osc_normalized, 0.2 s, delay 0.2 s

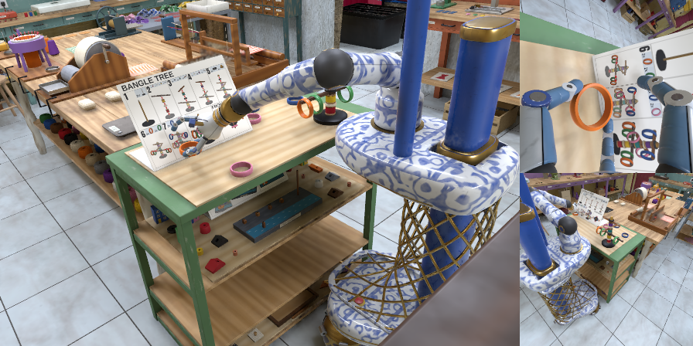R 503 499 948, 68 46 -58, 72 -58 38, 87, tips 0 -47 146, 50 29 147, -41 27 147. Base. Camera -625 1105 1560, 67 -53 -51, -65 -75 -7

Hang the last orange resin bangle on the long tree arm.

[-0.029, -0.204, 0.214, 0.088, 0.110, -0.082, -0.01, 0.000, 0.000, 0.000, 0.000, 0.000, 0.000, 0.000, 0.000, 0.000, 0.000, 0.000, 0.000]
